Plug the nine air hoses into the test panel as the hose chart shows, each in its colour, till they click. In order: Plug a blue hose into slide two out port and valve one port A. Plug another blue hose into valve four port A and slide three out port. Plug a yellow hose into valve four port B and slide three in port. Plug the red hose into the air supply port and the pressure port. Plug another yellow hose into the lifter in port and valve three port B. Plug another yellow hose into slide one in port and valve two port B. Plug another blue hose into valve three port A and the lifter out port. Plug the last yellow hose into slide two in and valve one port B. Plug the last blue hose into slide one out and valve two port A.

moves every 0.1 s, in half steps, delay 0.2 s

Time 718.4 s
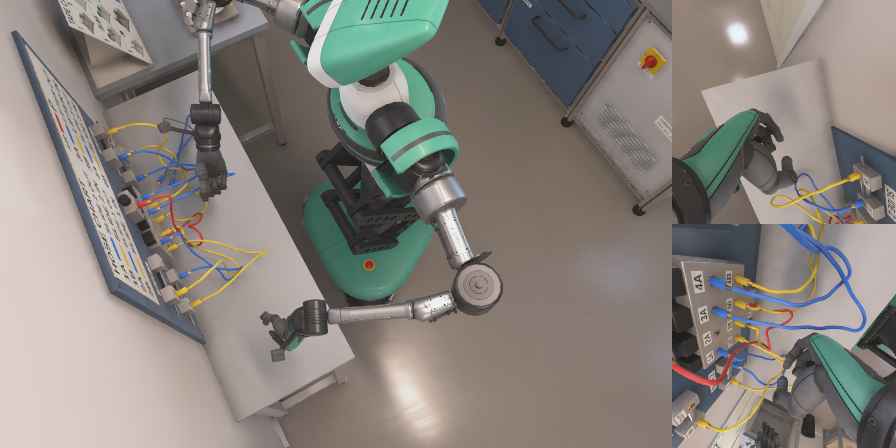C568 R412802384505521402484597520005t518532606i518561607m507543574r490540566l479539560e422741505 L454811306425551542473418551013t518473607i518433608m506456574r490460566l479461560e567756314

R504490509
R503490507
R503490507501500502500
R503490507
R503490507503498501500
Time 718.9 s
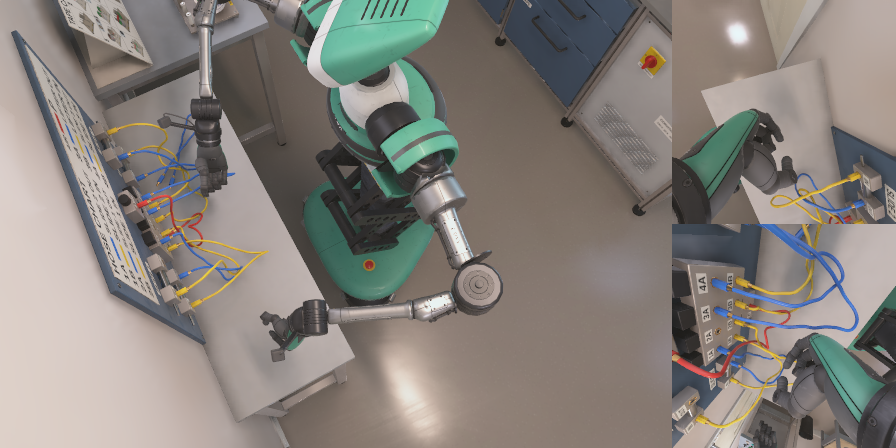C568 R413800386505522403483596521005t518532606i518561607m507543574r490540566l479539560e423740507 L454811306425551542473418551013t518473607i518433608m506456574r490460566l479461560e567756314

R503490507
R503488507
R503490507501500502500
R503490507
R503490507
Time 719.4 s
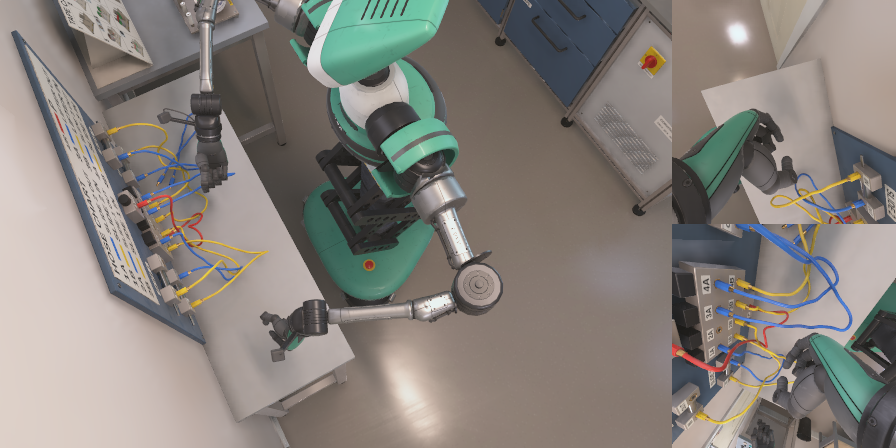C568 R413798388506524403482596522005t518532606i518561607m507543574r490540566l479539560e424740509 L454811306425551542473418551013t518473607i518433608m506456574r490460566l479461560e567756314

R503490507503498501500
R502492510
R500494511503498503500
R498496512503498503500
R498498512505498502500
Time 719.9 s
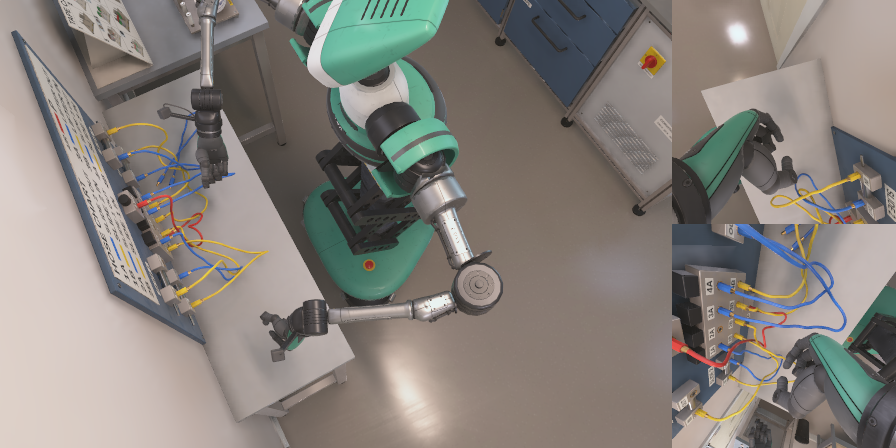C568 R414796391507526404480595524005t518532606i518561607m507543574r490540566l479539560e426739511 L454811306425551542473418551013t518473607i518433608m506456574r490460566l479461560e567756314

R499498513505498502500
R499496513503498503500
R498496512503498503500
R498498512505498502500
R498498512505498502500
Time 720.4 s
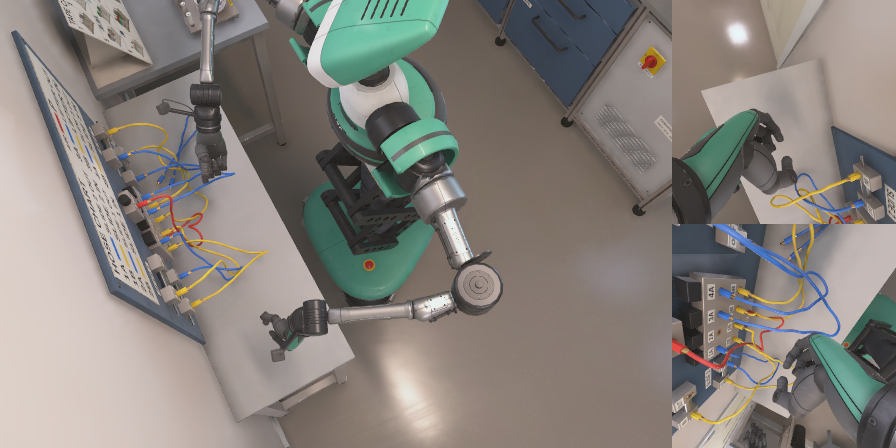C568 R414795394508530405478594527005t518532606i518561607m507543574r490540566l479539560e427739513 L454811306425551542473418551013t518473607i518433608m506456574r490460566l479461560e567756314

R499498513503498503500
R501498513504498505500e506494508
R500496511504498505500e505492507
R498496512505498502500e505492507
R498498512505498502500
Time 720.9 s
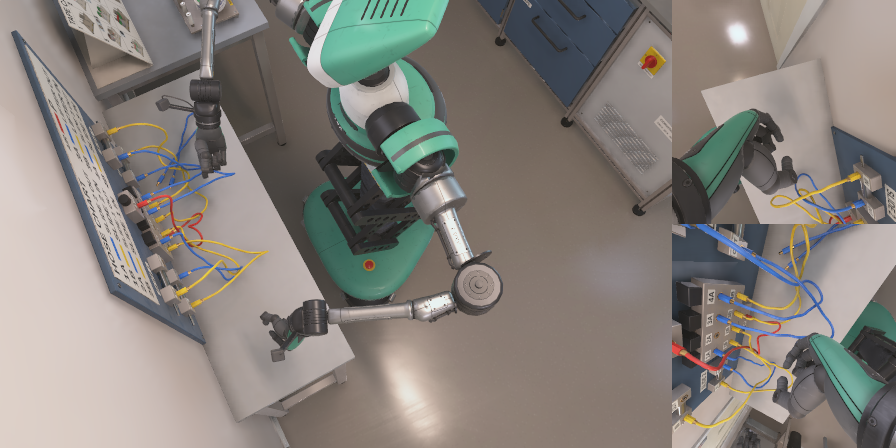C568 R413795397508533406474592530005t518532606i518561607m507543574r490540566l479539560e428738515 L454810306425551541473418551013t518473607i518433608m506456574r490460566l479461560e567756314

R499498513505498502500
R498496512503496503500
R498496512503496503500
R498498512503498503500
R501498513505498502500
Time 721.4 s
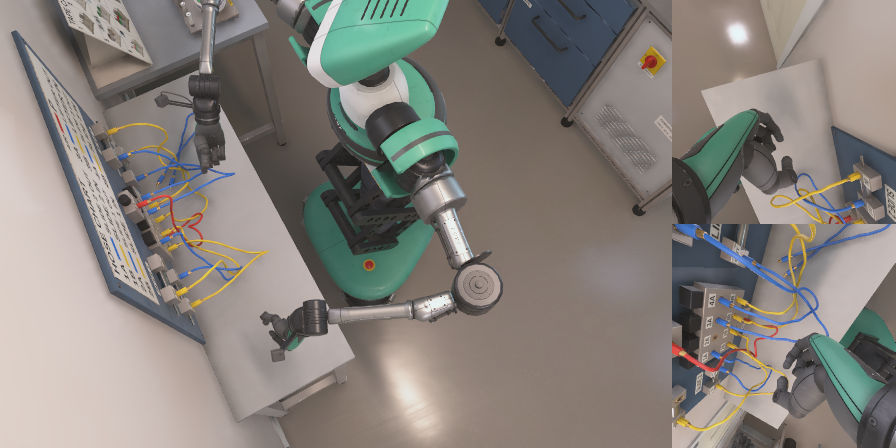C568 R413794400510537408471590533005t518532606i518561607m507543574r490540566l479539560e429738517 L454811306425551542473418551013t518473607i518433608m506456574r490460566l479461560e567756314

R501498513505498502500
R498496512504498505500
R498496512504498505500
R498498512503498503500
R499498513505498502500
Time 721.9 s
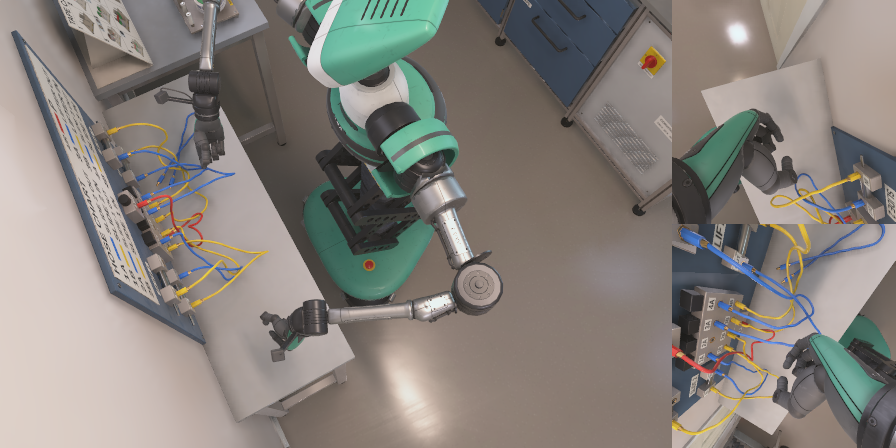C568 R413794403511541409468588536005t518532606i518561607m507543574r490540566l479539560e430738519 L454811306425551542473418551013t518473607i518433608m506456574r490460566l479461560e567756314

R498498512505498502500
R498498512505498502500
R498498512503498503500
R499498513503498503500
R499498513503498503500
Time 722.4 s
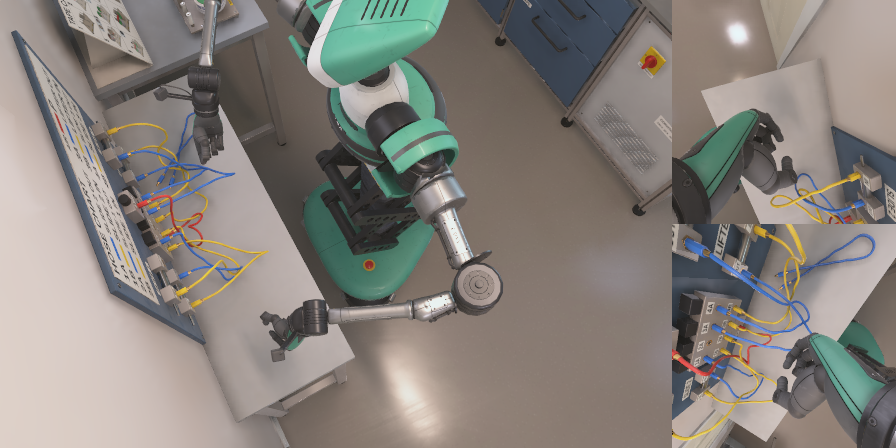C568 R412794406511544411466586538005t518532606i518561607m507543574r490540566l479539560e431738521 L454811306425551542473418551013t518473607i518433608m506456574r490460566l479461560e567756314

R498498512506498504500
R500496511506496504500
R500496511
R498498512503498503500
R498498512503498503500
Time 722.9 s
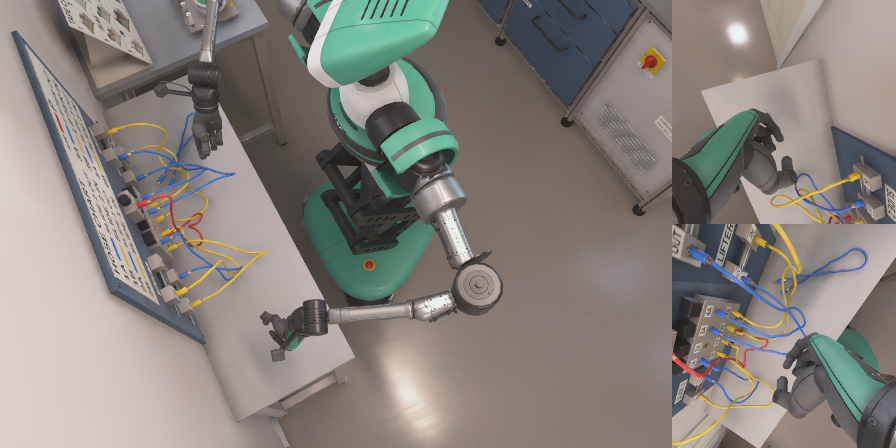C568 R412793409512548413463583541005t518532606i518561607m507543574r490540566l479539560e432739522 L454811306425551542473418551013t518473607i518433608m506456574r490460566l479461560e567756314

R499498513505498502500
R499498513505498502500
R498498512504498505500
R498498512504498505500
R498498512505498502500
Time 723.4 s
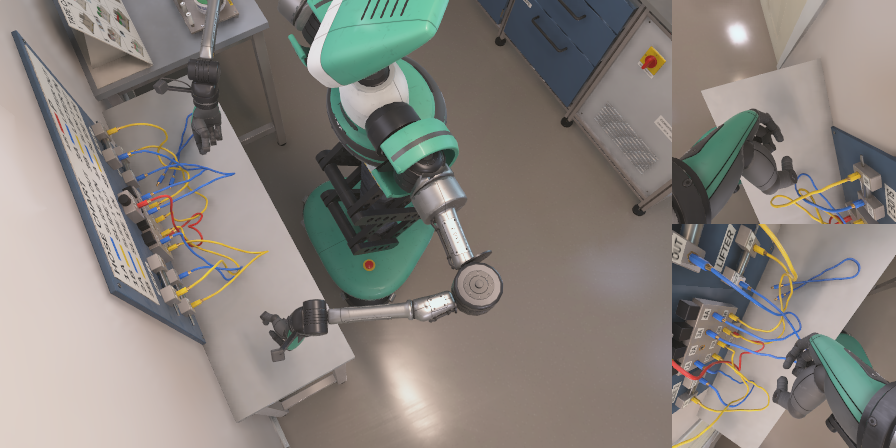C568 R412793412512551415460581543005t518532606i518561607m507543574r490540566l479539560e433739524 L454811306425551542473418551013t518473607i518433608m506456574r490460566l479461560e567756314

R498498512505498502500
R498498512503498503500
R499498513503498503500
R499498513505498502500
R498496512505498502500
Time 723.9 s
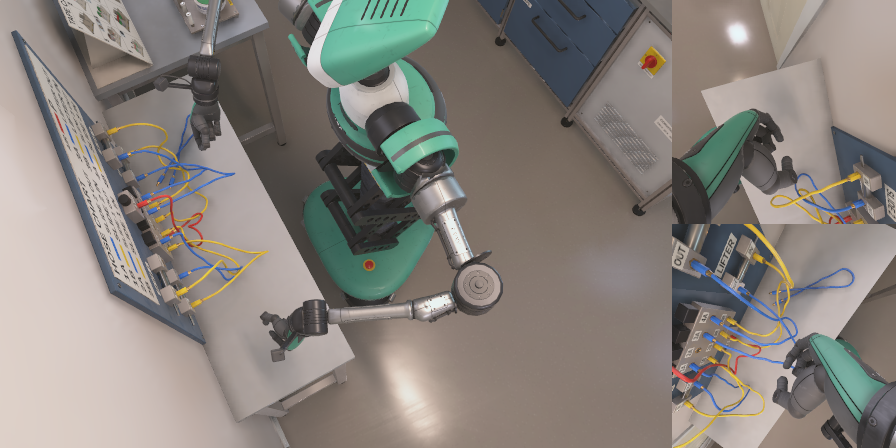C568 R411793415513555417457578545005t518532606i518561607m507543574r490540566l479539560e434740526 L454811306425551542473418551013t518473607i518433608m506456574r490460566l479461560e567756314

R498498512504498505500
R498498512504496505500
R498500512
R498500510505498502500
R498502510505498502500
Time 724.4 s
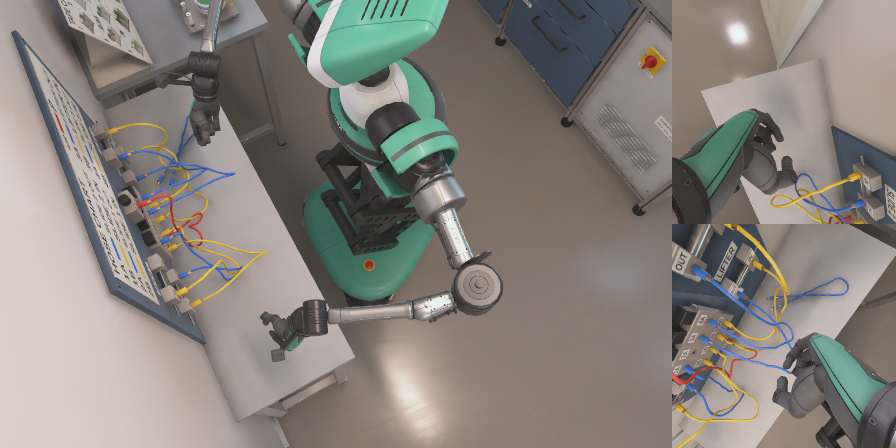C568 R411793418513558420454575547005t518532606i518561607m507543574r490540566l479539560e436740527 L454811306425551542473418551013t518473607i518433608m506456574r490460566l479461560e567756314

R499500507
hold
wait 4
R499502498
hold
hold
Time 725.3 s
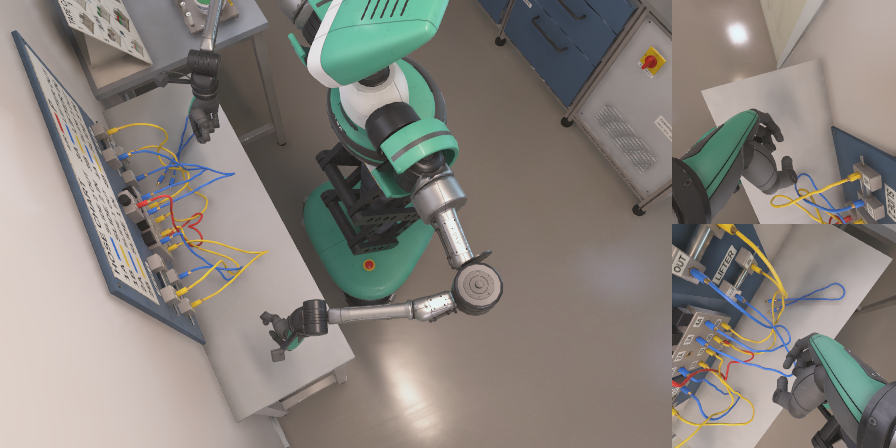C568 R411793420513560421453574548005t518532606i518561607m507543574r490540566l479539560e436740528 L454811306425551541473418551013t518473607i518433608m506456574r490460566l479461560e567756314

hold
R488500539516494513500e513500516
R477506581531488524500e524520533
R462520607542484533500
R452540610547482535500
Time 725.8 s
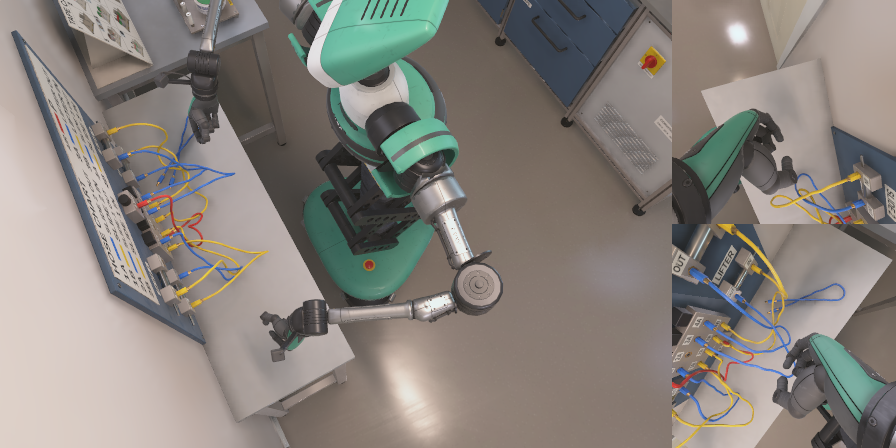C568 R408794427511568428445565553005t518532606i518561607m507543574r490540566l479539560e438742530 L454811306425551542473418551013t518473607i518433608m506456574r490460566l479461560e567755314

R444550610549482536500
R444556610551484535500
R445558607549484536500
R448560599546486533500
R458570576535488527500
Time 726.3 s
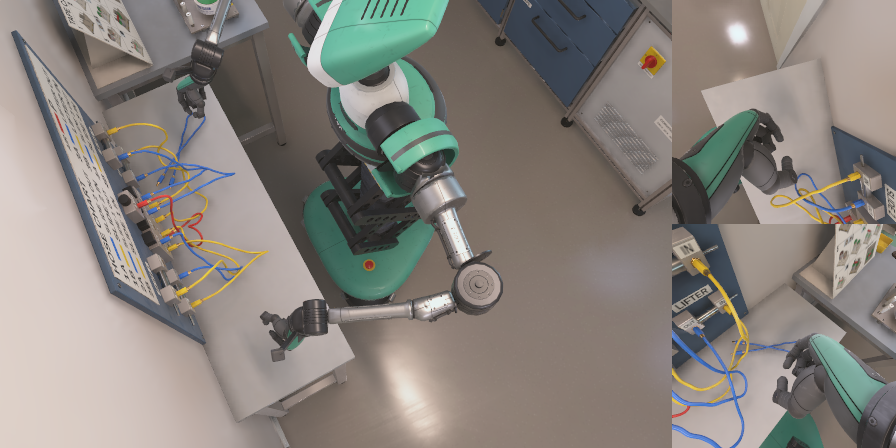C568 R395807455496592461423522560005t518532606i518561607m507543574r490540566l479539560e446752539 L454811306425551542473418551013t518473607i518433608m506456574r490460566l479461560e567756314

R469580545525492518500
R480590519513496510500
R487596501e471508477 Le500498500
R492598492
R495596489501500502500
